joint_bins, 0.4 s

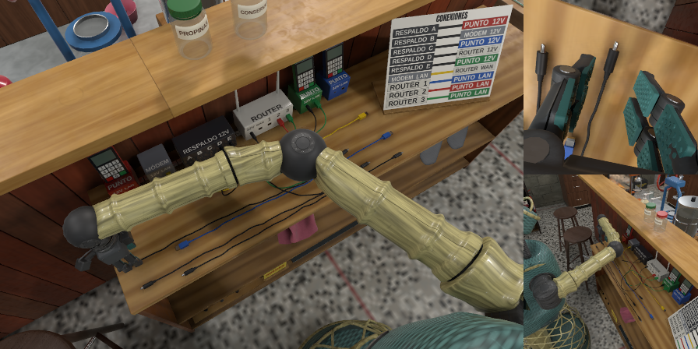R joints 92 -9 86 68 -87 -87 -7, 723 355 57, 0 0 -100, 99 -11 0, 42. Torso joints 527. Base. Camera 293 189 958, 40 -26 -88, -59 -81 -3

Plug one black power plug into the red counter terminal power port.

126 128 124 130 127 132 130 45 128 128 128 128
